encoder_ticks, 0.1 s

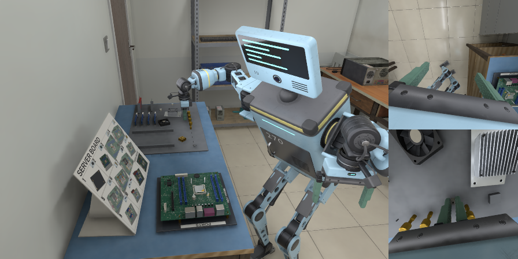R joints 109 122 -85 111 -85 82 18, 224 -637 27, 0 0 -100, -49 -87 0, 11. L joints 152 75 -87 118 113 -114 93, 380 379 225, -1 0 -100, 71 -71 -1, 110. Torso joints 327. Base. Camera 1019 610 751, -50 -72 -48, -82 57 -1
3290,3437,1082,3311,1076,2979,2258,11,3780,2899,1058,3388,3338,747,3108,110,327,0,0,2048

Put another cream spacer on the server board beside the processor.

3297,3439,1130,3309,1093,3030,2257,0,3781,2899,1058,3387,3339,746,3108,110,326,0,0,2048
